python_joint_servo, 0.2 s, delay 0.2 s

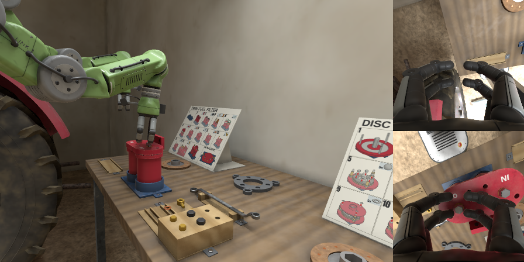R joints -23 1 43 65 121 154 69, 461 -10 961, -13 5 -99, 34 94 0, 17, tips 18 -16 131, 18 17 131, -18 17 131, -18 -16 131. L joints 30 14 61 30 50 -135 96, 529 458 1032, 0 0 -100, -24 -97 0, 15, tips 19 15 131, 18 -16 131, -18 -15 131, -18 16 131. Torso joints 821. Base. Camera 195 -734 1109, 54 83 -14, 84 -54 2
right.servo_j([-0.399, 0.024, 0.749, 1.138, 2.107, 2.694, 1.212])
right.gripper.move(0.017)
right.move_thumb(0.018, -0.016, 0.131)
right.move_index(0.018, 0.017, 0.131)
right.move_middle(-0.018, 0.017, 0.131)
right.move_ring(-0.018, -0.016, 0.131)
left.servo_j([0.527, 0.252, 1.065, 0.531, 0.875, -2.349, 1.679])
left.gripper.move(0.015)
left.move_thumb(0.019, 0.015, 0.131)
left.move_index(0.018, -0.016, 0.131)
left.move_middle(-0.018, -0.015, 0.131)
left.move_ring(-0.018, 0.016, 0.131)
torso.move(0.821)
base.move(0.000, 0.000, 0.000)

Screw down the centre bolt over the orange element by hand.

right.servo_j([-0.436, -0.064, 0.993, 0.904, 2.067, 2.580, 0.308])
right.move_index(0.018, 0.016, 0.131)
right.move_ring(-0.018, -0.017, 0.131)
left.servo_j([0.527, 0.251, 1.066, 0.531, 0.875, -2.349, 1.680])
left.move_thumb(0.019, 0.016, 0.131)
